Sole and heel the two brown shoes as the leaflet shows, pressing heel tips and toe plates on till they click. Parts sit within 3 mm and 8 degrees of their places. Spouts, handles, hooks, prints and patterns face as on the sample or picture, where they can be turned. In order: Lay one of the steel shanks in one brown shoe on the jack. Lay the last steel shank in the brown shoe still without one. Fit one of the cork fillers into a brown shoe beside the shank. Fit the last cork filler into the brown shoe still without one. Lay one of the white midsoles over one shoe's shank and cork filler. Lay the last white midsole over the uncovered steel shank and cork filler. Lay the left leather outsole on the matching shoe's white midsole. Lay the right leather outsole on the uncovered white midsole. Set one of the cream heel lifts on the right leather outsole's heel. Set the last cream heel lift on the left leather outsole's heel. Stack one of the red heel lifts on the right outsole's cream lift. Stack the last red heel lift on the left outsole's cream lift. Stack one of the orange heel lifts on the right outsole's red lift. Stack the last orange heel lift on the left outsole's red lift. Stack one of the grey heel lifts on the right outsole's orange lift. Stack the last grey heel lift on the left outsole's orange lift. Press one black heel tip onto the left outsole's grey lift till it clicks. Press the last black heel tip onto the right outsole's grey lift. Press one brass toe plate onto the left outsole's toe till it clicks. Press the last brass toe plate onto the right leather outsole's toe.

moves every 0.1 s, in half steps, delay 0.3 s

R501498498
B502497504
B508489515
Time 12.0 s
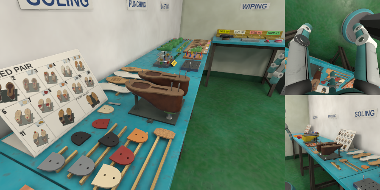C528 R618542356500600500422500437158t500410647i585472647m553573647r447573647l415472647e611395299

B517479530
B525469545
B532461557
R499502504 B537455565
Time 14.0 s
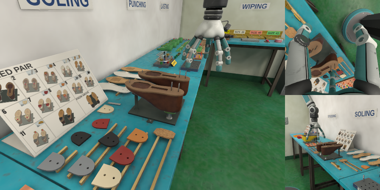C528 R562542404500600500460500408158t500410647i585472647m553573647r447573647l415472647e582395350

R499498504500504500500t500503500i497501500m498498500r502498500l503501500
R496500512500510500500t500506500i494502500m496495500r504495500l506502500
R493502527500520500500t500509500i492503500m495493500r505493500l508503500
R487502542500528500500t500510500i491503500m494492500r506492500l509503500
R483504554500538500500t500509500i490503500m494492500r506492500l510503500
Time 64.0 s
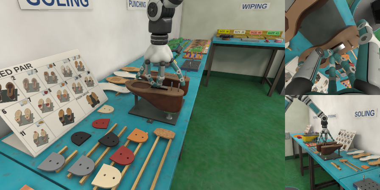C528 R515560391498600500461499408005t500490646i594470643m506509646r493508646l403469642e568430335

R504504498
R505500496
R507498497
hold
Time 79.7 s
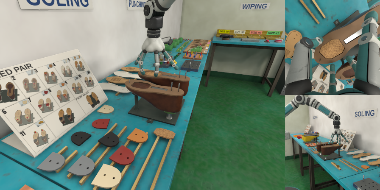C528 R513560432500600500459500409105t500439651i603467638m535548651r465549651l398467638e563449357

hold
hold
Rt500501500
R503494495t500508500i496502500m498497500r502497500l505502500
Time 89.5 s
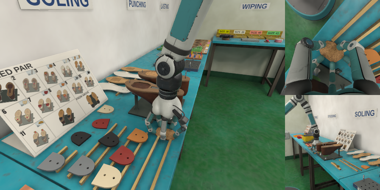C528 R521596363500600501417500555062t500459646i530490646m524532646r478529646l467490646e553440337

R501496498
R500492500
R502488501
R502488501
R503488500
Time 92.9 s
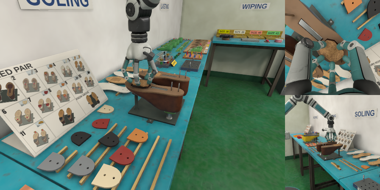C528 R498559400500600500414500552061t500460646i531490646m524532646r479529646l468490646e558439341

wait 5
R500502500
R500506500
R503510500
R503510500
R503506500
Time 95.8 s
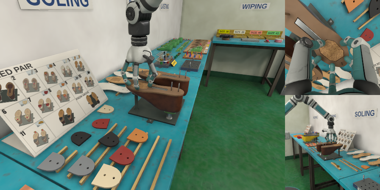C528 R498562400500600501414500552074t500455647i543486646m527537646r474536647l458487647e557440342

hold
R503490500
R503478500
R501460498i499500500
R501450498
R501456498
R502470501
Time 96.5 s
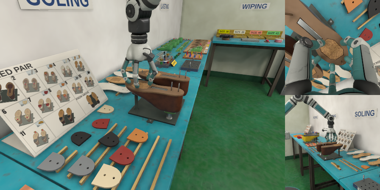C528 R498559400500600501414500552075t500455647i544486647m527537647r473536647l457486647e558439341

R502486501
R503494500
hold
hold
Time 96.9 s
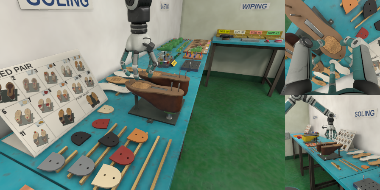C528 R498551400500600501414500552075t500455647i543486647m527537647r473536647l457486647e560436339

Rt500499500l499500500
Rt500493502i510497502m504505502r496505502l490497502
Rt500482504i527491503m512517504r488517504l471490502
Rt500469502i552483493m518525502r481527502l452484496
Rt500465499i552483486m522530498r481527499l447483486
Rt500476497i537488484r485522496l458487481
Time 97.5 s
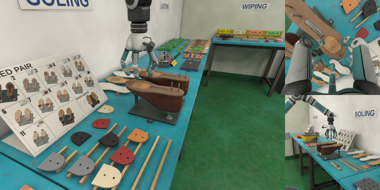C528 R498551400500600501414500552075t500454647i544486647m527537647r473536647l457486647e560436339

Rt500485497i518494489
Rt500492498i511496491l488496490
Rt500496499i508498494r498502499
Rt500500499i506498495
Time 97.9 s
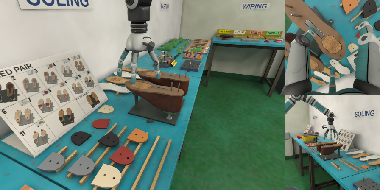C528 R498551400500600501414500552152t500416649i600467639m550568648r452567649l399467639e560436339

Rt500501500 B501496500
B504488500
B507479500
B510470500
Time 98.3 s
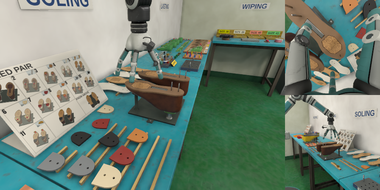C528 R498551400500600501414500552158t500409647i612464630m553572647r447573647l388464629e560436339

R502500504 B512462500
B515455499
B517450499
B519444500
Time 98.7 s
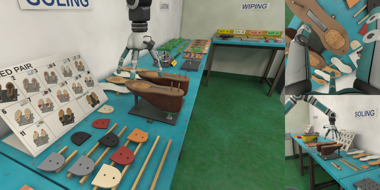C528 R499551408500600501414500552158t500410647i612463629m553572647r447573647l387464629e561436347

B520440500
B521436499
B521434499
B522433500
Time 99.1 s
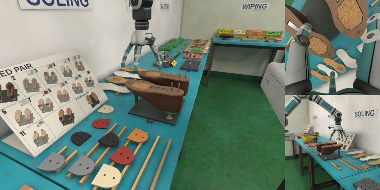C528 R501551431500600501414500552158t500410647i612463629m553572647r447573647l387464629e563436369

B522433500
B522434499
B521436499
B520440500
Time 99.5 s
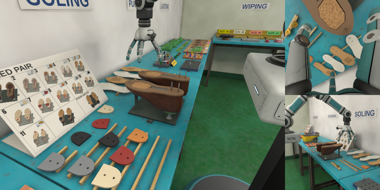C528 R504551460500600501414500552158t500410647i612463629m553572647r447573647l387464629e566436399

B518445500
B516450500
B514456499
B512464499
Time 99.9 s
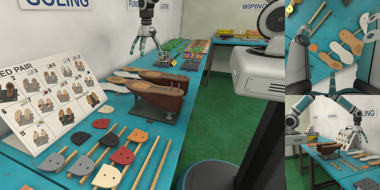C528 R507551490500600501415500552158t500410647i612463629m553572647r447573647l387464629e569436428

B510472500
B507480500
B504488500
hold
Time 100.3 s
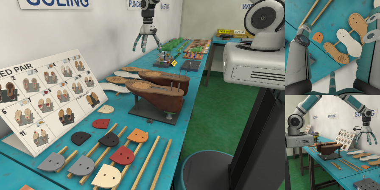C528 R509551510500600500415500552158t500410647i612463629m553572647r447573647l387464629e572436448

hold
hold
hold
hold
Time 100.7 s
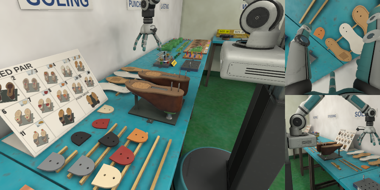C528 R510551516500600500415500552158t500410647i612463629m553572647r447573647l387464629e572436454

hold
hold
hold
R496502492500494500500t500503500m499498500r502498500
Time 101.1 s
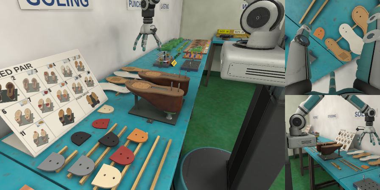C528 R510551516500600501415500552158t500410647i612463629m553572647r447573647l387464629e572436454

R487506484500486500500t500507500m497496500r504495500
R471516468500470500500t500509500m495493500r505493500
R457528450500454500500t500510500m494492500r506492500
R443538435500442500500t500509499m494492499r506492499
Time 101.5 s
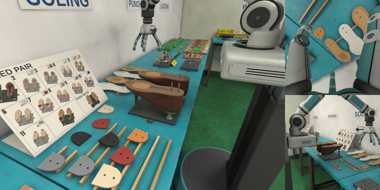C528 R509552515500600501413500549158t500412647i612463629m552571647r448571647l387464629e572436454

R434542427500434500500t500507499m494492499r506491499
R431542424499432502500t500506500m494492500r506491500
R432544423499430502500t500506500m494492500r506491500
R434542424500430500500t500507500m494491500r507491500
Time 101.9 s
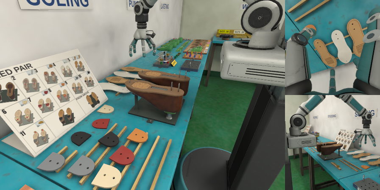C528 R498558504501600501401501516135t500424647i612463629m544561647r456561647l387464629e566438452

R432542423500430500500t500507500m493491500r507491500
R432544423499430502500t500508500m497496500r503496500
R433544425499430502500t500508500m497496500r503496500
R433542425499432502500t500508500m498497500
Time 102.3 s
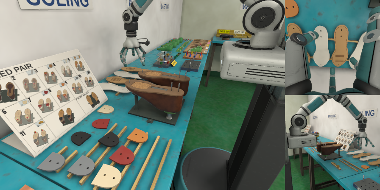C528 R485567489501600501405501470116t500431646i612463629m538552647r462552646l387464629e556444447

R434542427499432502500t500498500r502497500
R440538433499438502500t500507500i497501503m493491499r506491499l502501502
R450532443499448502500t500503500i501500500m499499500r500499500l499500500
R468520462499464502500t500506500i500501500m498497500r502498500l500500501
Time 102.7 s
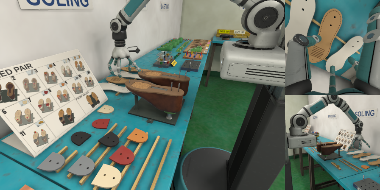C528 R468578471500600500437501422099t500441646i612463629m534546647r467546646l387464629e546453441

R483510478499480502500t500501500i501500499m502503500r497504500l499499499
R494502491500492500500i501500499r498503500
R498500499t500499500i504498496
Rl498499498
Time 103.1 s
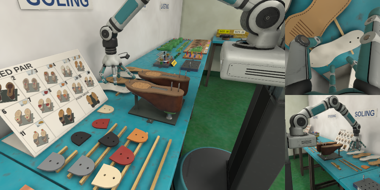C528 R458584460500600500467500406091t500445647i611464631m531542647r469542646l387463629e538461437

R503498502499500502500i503499497
Ri500500499
Rl499500499
Ri501500499
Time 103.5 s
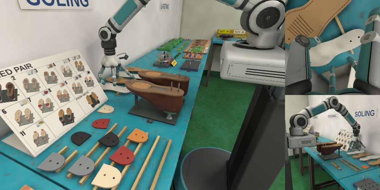C528 R458585459501600500469500405095t500444647i613463629m532544646r467545646l389463631e537463436

Ri502499498
R502500501i502499498
R501504498i504499496
R501512496
R500526493
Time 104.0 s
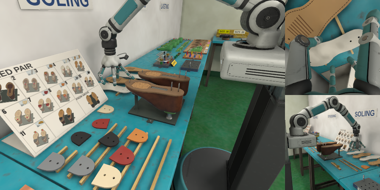C528 R458585459500600500469500405095t500444647i610464632m532544646r467545646l388464630e538462436

R500538490
R500536493
R501526496
R501514498502500501500
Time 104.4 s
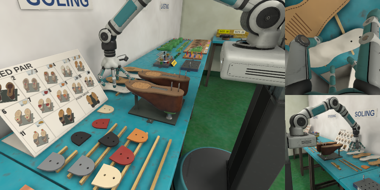C528 R457588458500600500469500405095t500444647i611464631m532544646r467545646l389464631e536464436

R503506500
hold
hold
Rt500502500i502499498m499499500r501499500
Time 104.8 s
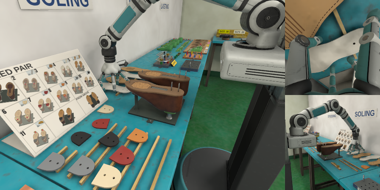C528 R457594457500600500469500405095t500444647i611464631m532544646r467545646l389464631e534468436

R502498501t500505500m497496500r503496500
hold
Rt500505500m497496500r503496500
Rt500505500m497496500r503496500
Rt500505500m497496500r503496500
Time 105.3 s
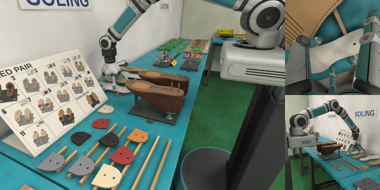C528 R457595457500600500469500405090t500447647i611464631m531543647r469543646l389464631e534468436

Rt500502500m497496500r503496500
Rt500499500m497496500r499500500
Rt500503499m499498500r501498500l499500499
Rt500505499i499500501l501501501
Rt500506499i497501502l503501502
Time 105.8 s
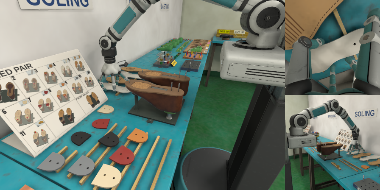C528 R457595457500600500469500405080t500452647i611464631m528538647r472540646l389464631e534468436

Ri497501503l502501502
R502494501m499498499r501497499l501500501
R502490501i496502503
R504486501i497501502
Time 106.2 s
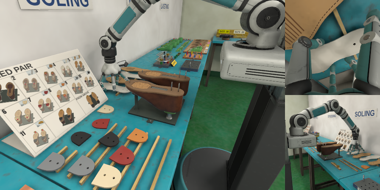C528 R457595457500600500469500405079t500452647i609465633m527538647r472540647l393465634e534468436

R504484501
R502484501i497501502l501500500
R502488501
hold
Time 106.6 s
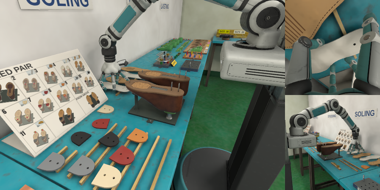C528 R457593457500600500469500405079t500452647i605466636m527538646r472540646l393465634e535467436

Rm500497500l504501503
hold
hold
R504492501
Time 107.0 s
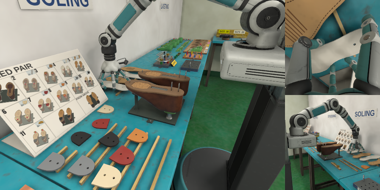C528 R457591457500600500469500405079t500452647i603467637m527538646r472540646l394466635e535466435

R506484499i499500501r500496500
R510470497
R515456496
R519434494
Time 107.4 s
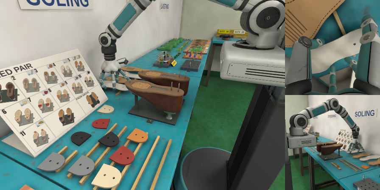C528 R457590457500600500469500405079t500452647i602467637m527538647r472540646l398467638e535466435

R523420492
R526408491
R529404491
R533412489
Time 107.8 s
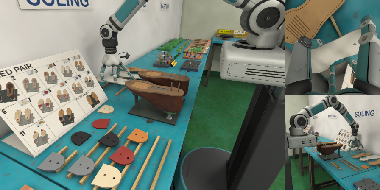C528 R460580456500600501469500405079t500452647i602467638m527538647r472539647l398467638e539459434

R539426486
R549446483
R558464480
R570480474
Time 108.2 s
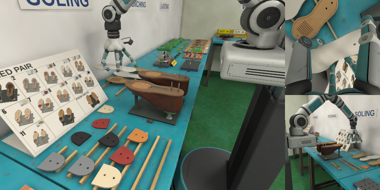C528 R466561454500600501469500405079t500452647i602467638m527538647r472539647l398467638e549445431

R581488469
R590490466
R596488465
R599488464
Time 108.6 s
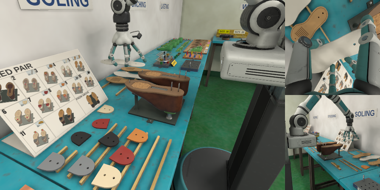C528 R479555448500600501469500405079t500452647i602467638m527538647r472539647l398467638e559434428

R598488462
R598490462
R597492463
R592496467500502500500
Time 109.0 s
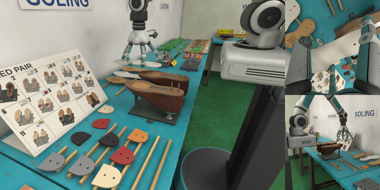C528 R499553441499600501469500405079t500452647i602467638m527538647r472539647l398467638e573425423

R584498468
R569498475
R553500481
R533500489
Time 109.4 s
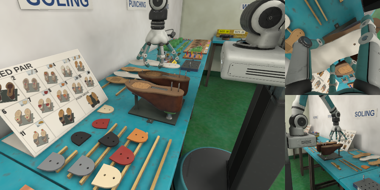C528 R517552433499600501468501405079t500452647i602467638m527538647r472539647l398467638e589418419

R518500496
R508500499
R504500501
hold
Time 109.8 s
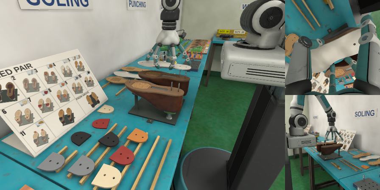C528 R529552429499600501468501405079t500452647i602467638m527538647r472539647l398467638e599416416

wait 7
R501500498499500502500
R501500496499498502500
R499502494
R497504493
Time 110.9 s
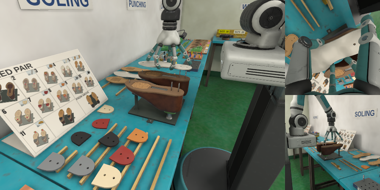C528 R529552429500600501468501405079t500452647i602467638m527538647r472539647l398467638e599416416

R499506494
R501506498
R503508502
R503512502
